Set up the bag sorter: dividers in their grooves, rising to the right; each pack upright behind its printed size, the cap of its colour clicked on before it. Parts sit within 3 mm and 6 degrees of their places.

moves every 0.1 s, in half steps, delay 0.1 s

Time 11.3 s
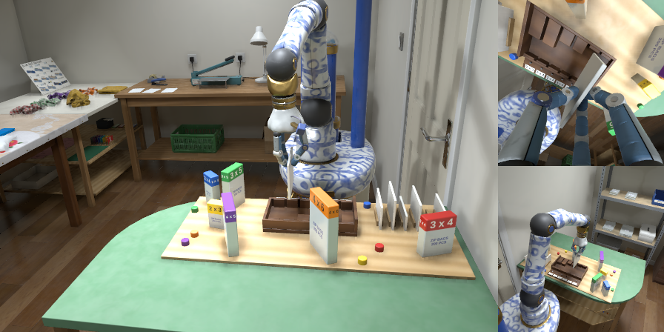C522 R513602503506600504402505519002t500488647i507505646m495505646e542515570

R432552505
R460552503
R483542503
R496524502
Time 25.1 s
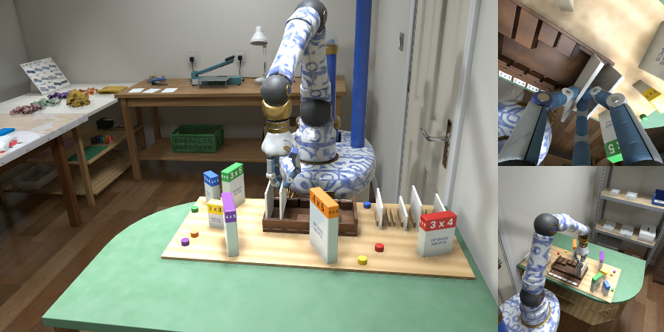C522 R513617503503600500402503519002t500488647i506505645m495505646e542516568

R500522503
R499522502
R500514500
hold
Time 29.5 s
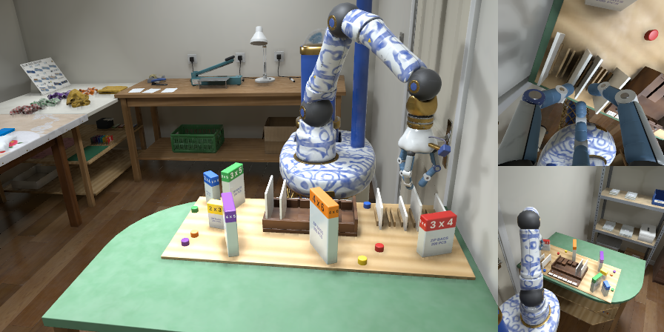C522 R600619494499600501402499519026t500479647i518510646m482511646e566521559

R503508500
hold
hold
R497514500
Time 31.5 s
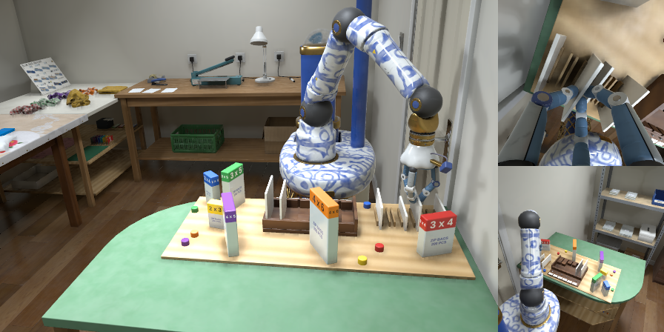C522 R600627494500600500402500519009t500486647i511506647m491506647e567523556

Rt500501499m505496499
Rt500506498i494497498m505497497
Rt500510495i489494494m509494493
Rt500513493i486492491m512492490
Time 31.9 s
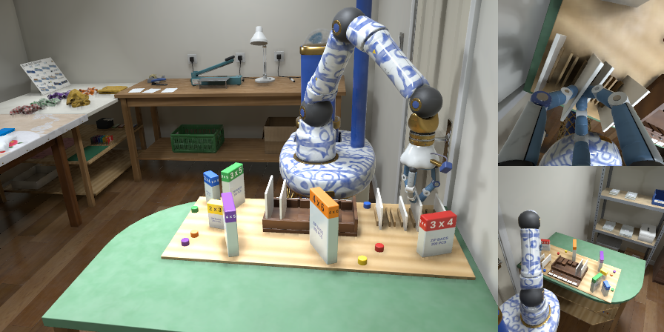C522 R600627494500600500402500519004t500487647i508505646m495505646e567523556

Rt500512494i489493493m511491491
Ri491493494m511491492
Rm510491493
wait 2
R500482500
R497462500
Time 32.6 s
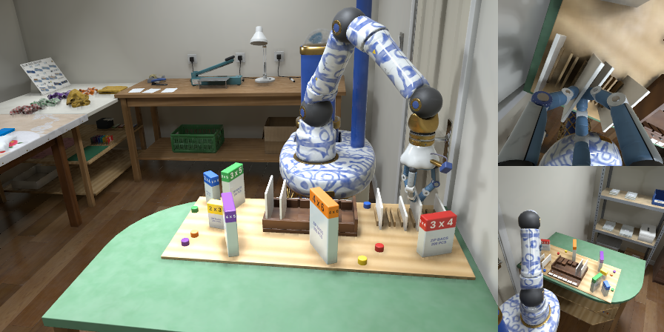C522 R600627494500600500402500519003t500488646i507505645m495505646e567523556

R489438502
R477424501
R452426502i489493493m511492492
R425440505503500500500
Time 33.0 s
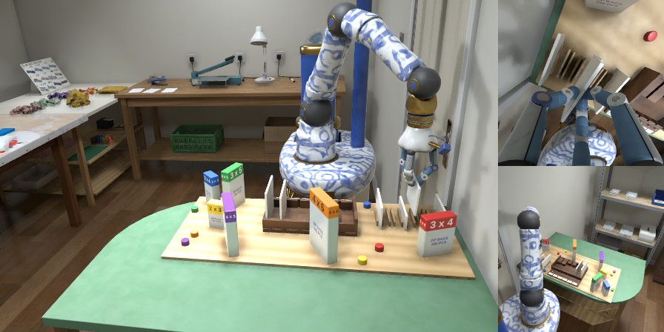C522 R597614494500600500402500519003t500488646i507505645m495505646e565520561

R405458508
R398474507504500498500
R395486508
R392494505
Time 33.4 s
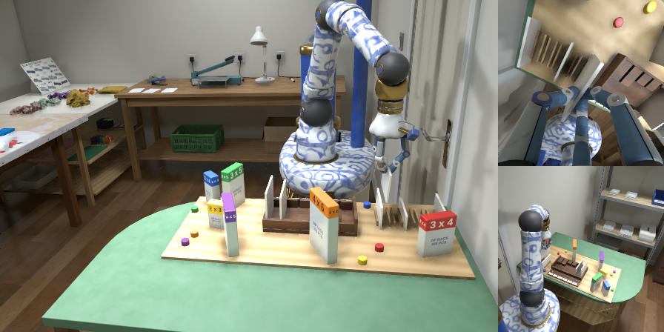C522 R575606496502600502402501519002t500488646i507505645m495505645e556515569

R391498507503500500500
R392500508
R392502508501500498500
R392502508501502498500
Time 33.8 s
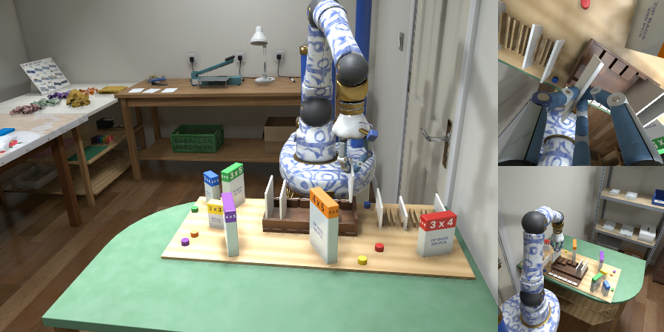C522 R552606498503600503402502519002t500488646i507505645m495505645e551514572

R394506506503500500500
R396512506503500500500
R404520506
R416526506
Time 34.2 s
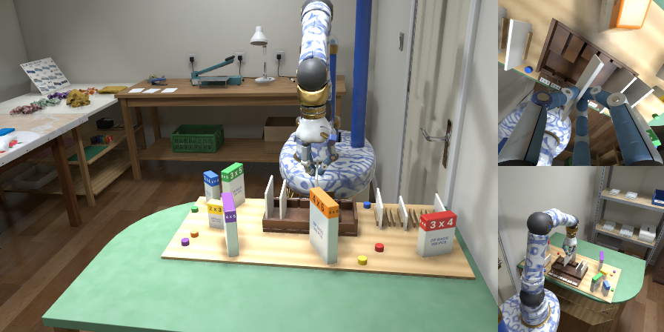C522 R530608500504600504402504520002t500488646i507505645m495505645e546515570

R445532504502500501500
R472532502
R490522500
hold
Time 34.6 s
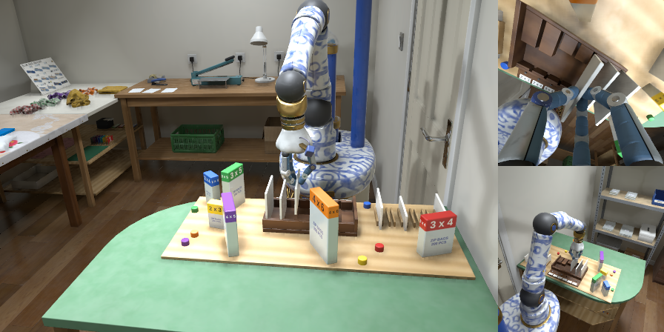C522 R522615500504600505402503520002t500488646i507505645m495505645e543516566

R499500502500500500500
hold
R500498500
hold
R502504501497500498500
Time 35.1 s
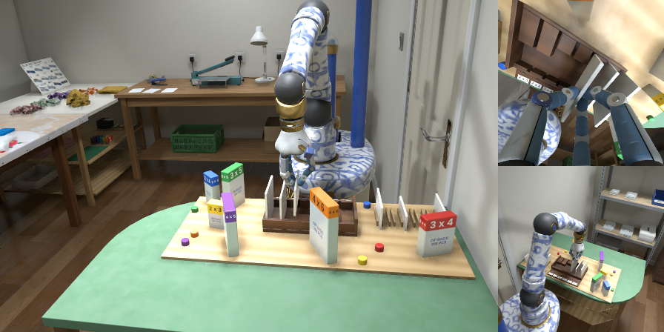C522 R522615500504600505402503520002t500488646i507505645m495505645e543516566

R500510503496500495500
R500510503
R500508500
R500508500
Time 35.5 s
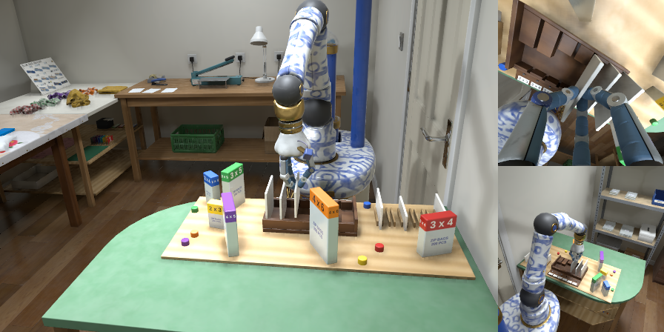C522 R522616500506600503402506520002t500488646i507505645m495505645e543516566

R500510500
R500508500
R500506497
R500506503494500501500
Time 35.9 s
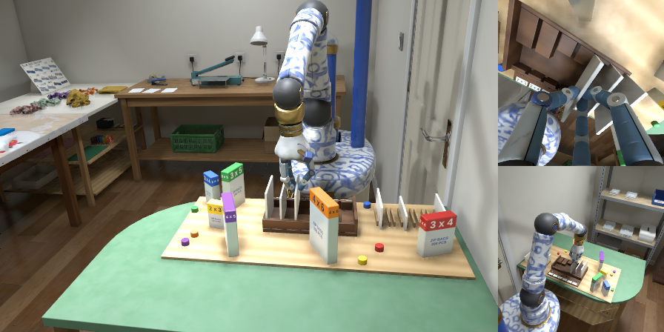C522 R522618500506600504402506520002t500488646i507505645m495505645e543517565

R501508506489502502500
R502506507
R500502503
hold
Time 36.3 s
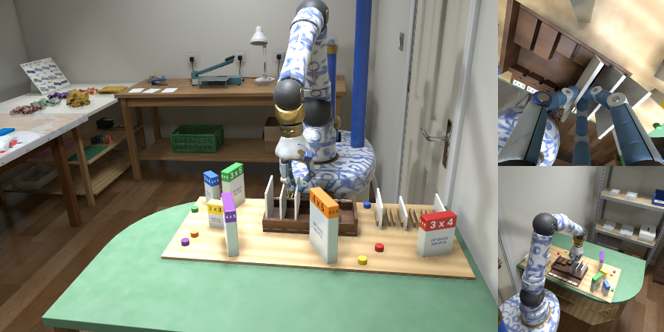C522 R523620501506600499402506520002t500488646i507505645m495505645e543516568

hold
R499508502
R499518502
R499524502498500499500
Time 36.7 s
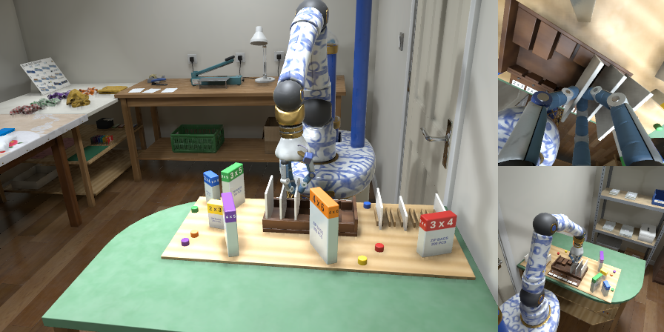C522 R523622501506600499402506520002t500488646i507505645m495505645e543516567

R500522500
R500512500
R500504500
hold
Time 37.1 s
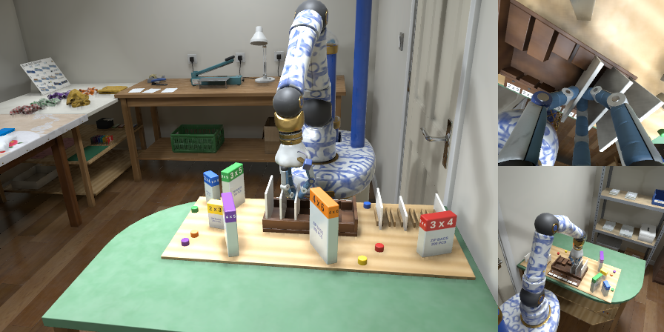C522 R523625501506600498402507520002t500488646i507505645m495505645e542517566

hold
Rt500506498i495496497m505495497
Rt500499500i499500500m501500500
Ri501501500m499501500
Rt500499500i501501500m499501500
Rt500499499i502501499m498501499
Rt500498500i502501500m497501500
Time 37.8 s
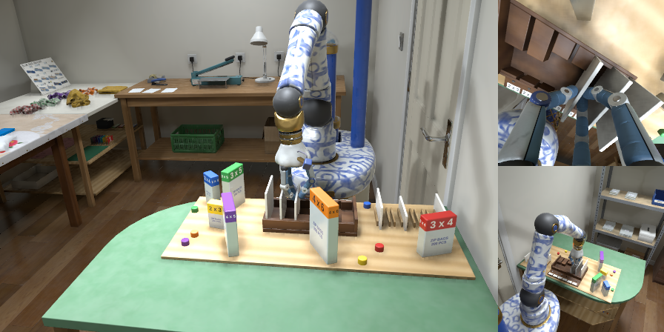C522 R523625501506600498402507520007t500486647i509507645m493506646e542517566

Rt500494499i506502500m491504500
Rt500495500i506502501
Rt500498500i505502501m494502501
hold
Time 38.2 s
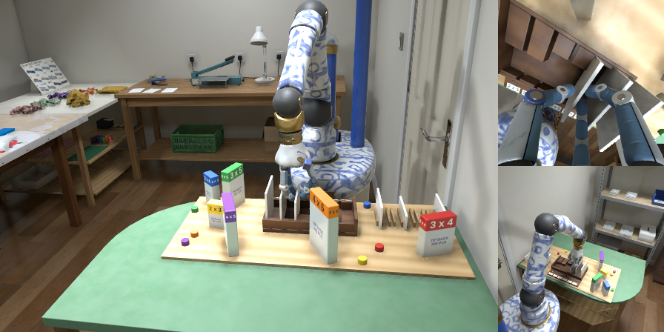C522 R523625501506600498402507520020t500480646i514509646m485510646e542517566

Ri502501501m498500501
R497498500
hold
hold
hold
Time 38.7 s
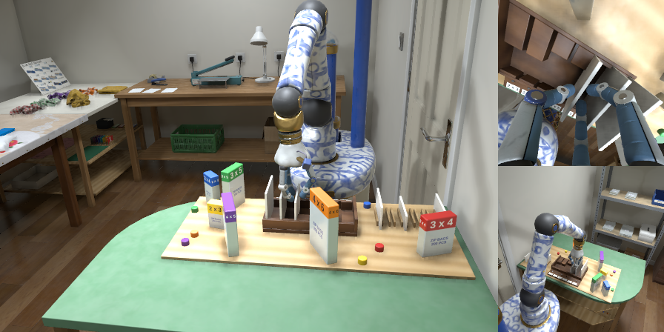C522 R522625501506600498402507520022t500481647i516509647m484510647e542516566

R500482500
R503464500t500498500i502501500m498501500
R514452501
R531452498
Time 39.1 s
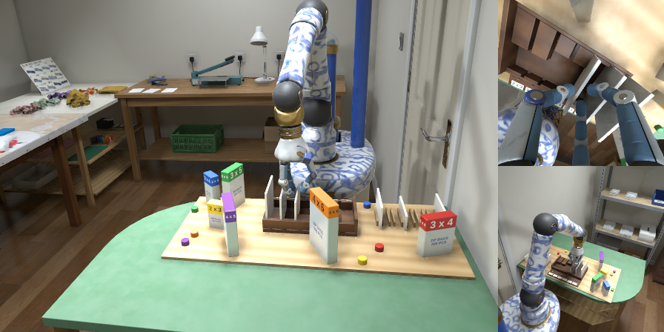C522 R523620501506600498402507520024t500480647i517510647m483510647e543516567

R560460496502500501500
R585474495502500504500
R601486497502500504500
R604496497
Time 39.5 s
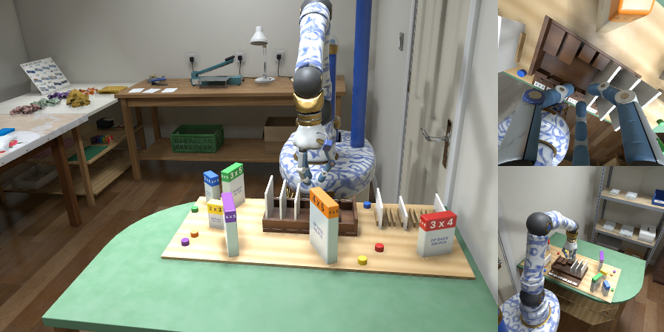C522 R539612500504600499402504520026t500479647i518510647m482511647e548513573

R604504497500500503500
R604508497502498504500
R604512497
R600518496502500501500
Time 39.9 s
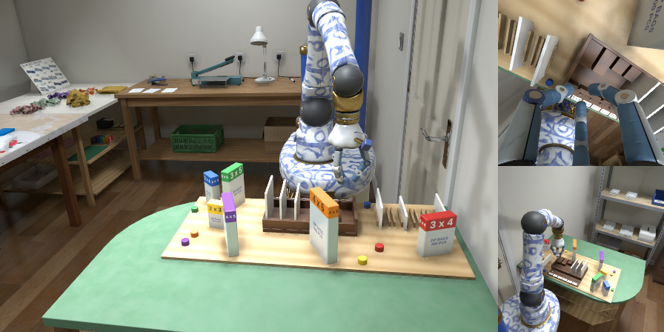C522 R558613500501600500402501520026t500479647i518510647m482511647e552513573

R588528498
R576534498502500501500
R550536499
R526532499
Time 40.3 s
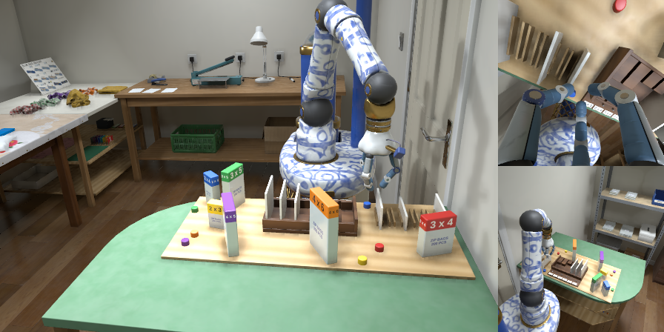C522 R577621499499600501402499520026t500479647i518510647m482511647e558516566

R509520501498500499500
hold
R500500500
hold
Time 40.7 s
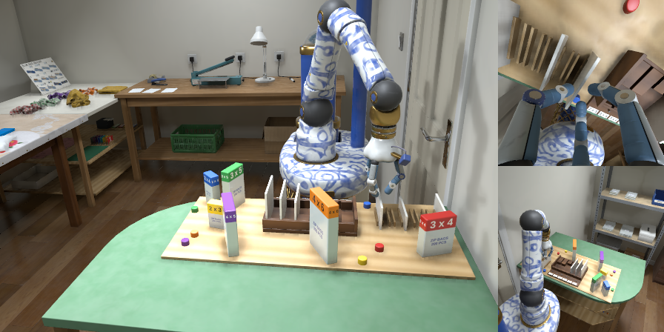C522 R578623499500600500402500520026t500479647i518510647m482511647e559517565

R498502499
R498514499
R498526499
R498532499
R500528500
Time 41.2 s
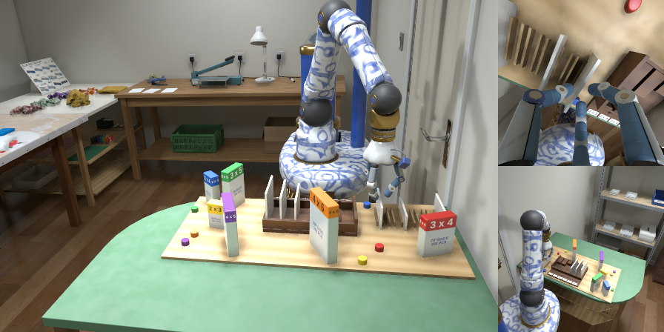C522 R578626499500600500402500520026t500479647i518510647m482511647e559517563

R500518500
R500506500
hold
Rt500503500i498498500m503498500
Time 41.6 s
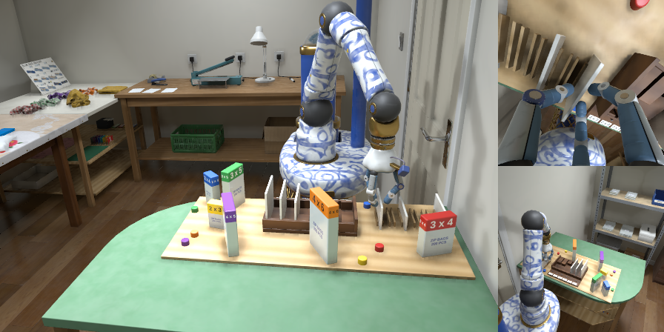C522 R578630499500600500402500520026t500479647i518510647m482511647e559518561

Rt500505500i496497500m505497500
Rt500505500i496497500
Rt500505500i495498500m505497500
Rt500505500i495498500m505497500
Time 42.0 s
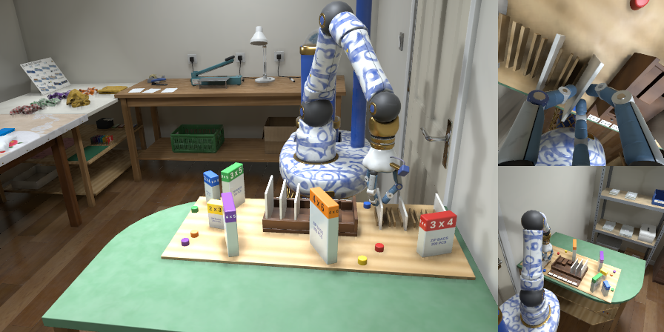C522 R578630499500600500402500520016t500484647i514508647m486508647e559518561

Rt500505500i495498500m505497500
Rt500501500i495497500m505497500
Ri495496499m500499499
Rt500499499i494496499
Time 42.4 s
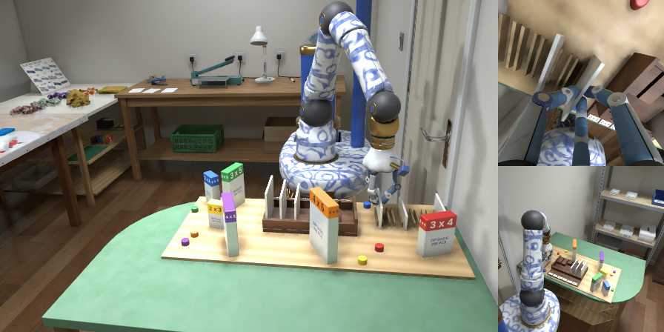C522 R578630499500600500402500520008t500486647i509506647m491506648e559518561

Rt500502499i498498499m503498499
Rt500507497i494496496m508495496
Rt500511495i490493492m513492493
Rt500513494i487491491m514491492
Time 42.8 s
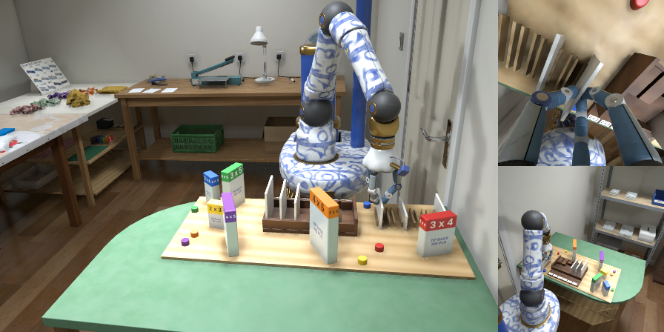C522 R578630499500600500402500520004t500487647i506505646m493505646e559518561

hold
Rm512492492
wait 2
R500480500
R498460499
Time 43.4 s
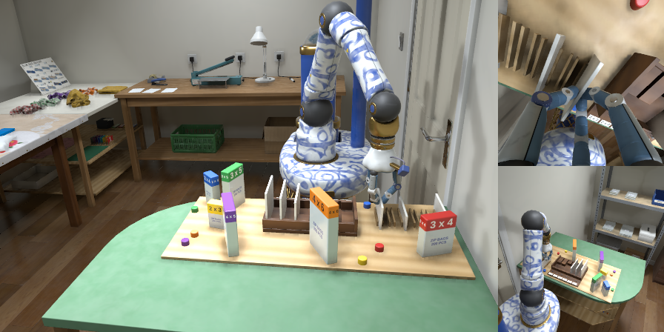C522 R578629499500600500402500520002t500488647i506504646m494504646e559518562

R488440499
R473430500501500498500
R444434499
R417446499502500497500
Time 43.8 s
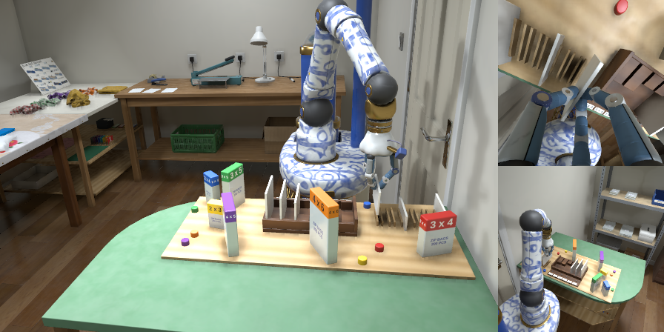C522 R572616499501600500402501520002t500487647i506504646m494504646e556515569

R400464498504500495500
R394478499504500495500
R391490500504500495500i488492492m511491492
R391500500504500495500
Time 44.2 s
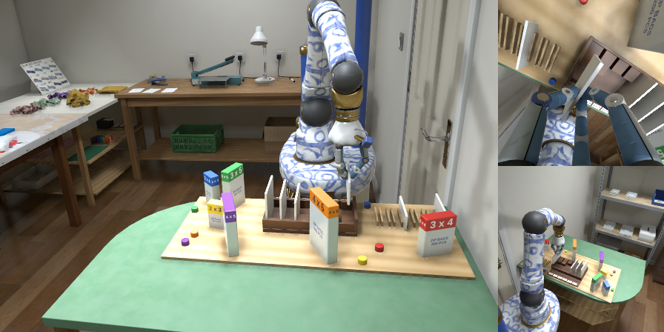C522 R550610499505600502402504520002t500487647i506504646m494504646e550514571

R401514500
R414524499504500498500m512492492
R444532499
R470532498
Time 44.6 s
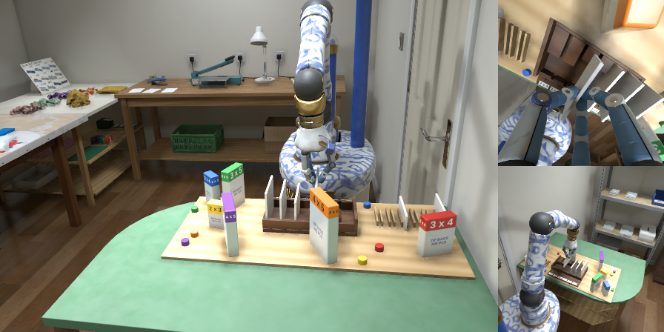C522 R533615499508600505402507520002t500488647i506504646m494504646e546516566

R490522500
hold
hold
hold
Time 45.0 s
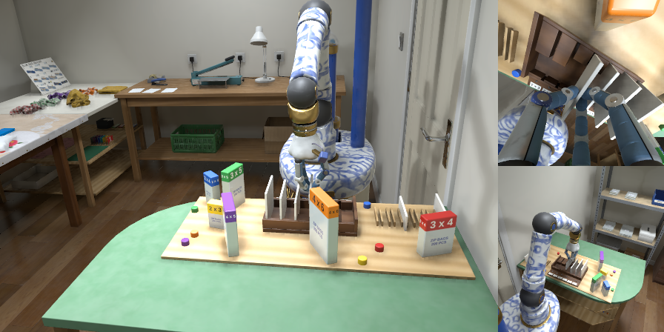C522 R531617499507600505402506520002t500488647i506504646m494504646e545517565

hold
R502502501500500503500
R503506500501500506500
R503508500
R502508501
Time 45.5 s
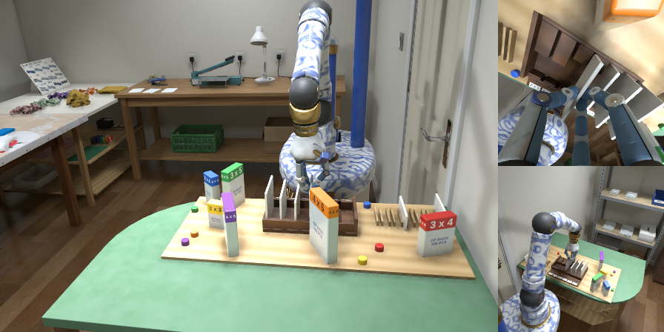C522 R532618499505600505402504520002t500488647i506504646m494504646e546517565

R499510502
R500510500
R500508497
R500504497
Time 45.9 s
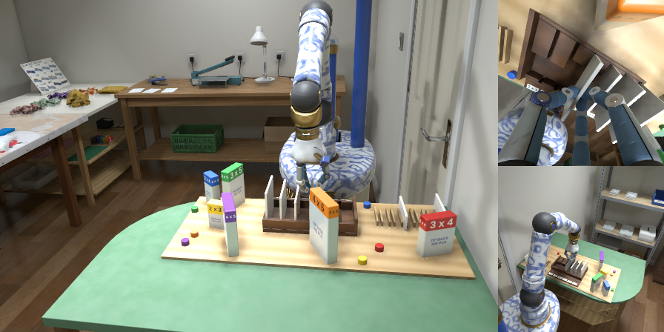C522 R532620499505600505402504520002t500488647i506504646m494504646e546517564

R499506502494500501500
R501508506489500502500
R501504506
hold
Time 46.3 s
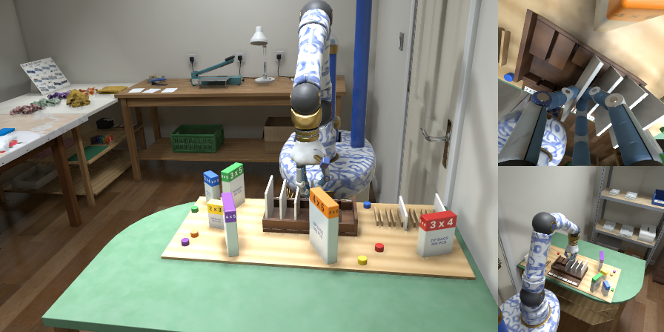C522 R532622499504600501402504520002t500488647i506504646m494504646e546516566

R500500500
hold
R500502500
R500510503497500500500
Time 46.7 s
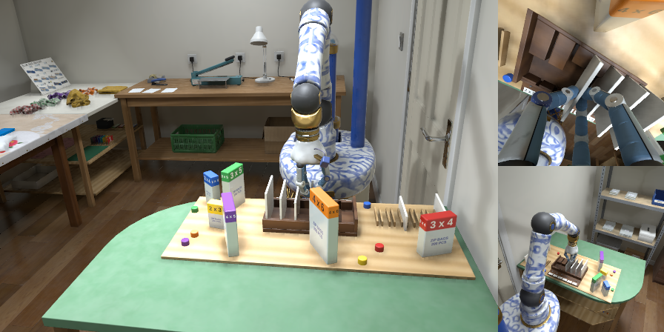C522 R532622499504600500402504520002t500488647i506504646m494504646e546516566

R499518504
R500522503497500500500
R500524500
R500516500
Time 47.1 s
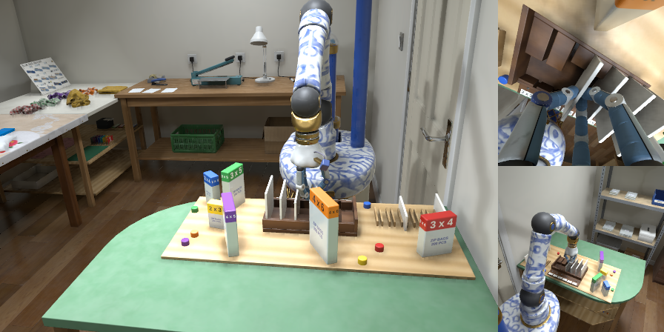C522 R532626499504600499402504520002t500488647i506504646m494504646e546517565

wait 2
Rt500506497i494496496m506496496
Rt500501500i499500500m501500500
Rt500499500i501500500m499500500
Rt500498500i501500500m499500500
Rt500498499i502501499m498501499
